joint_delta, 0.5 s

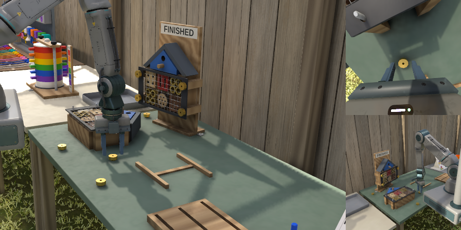R joints -15 50 -14 124 61 12 -137, 451 14 33, 1 -1 -100, 99 -13 1, 45. Torso joints 608. Base. Camera 119 -1332 597, 36 88 -30, 93 -37 3

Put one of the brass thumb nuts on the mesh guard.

R531521535491507473477500 B500500500
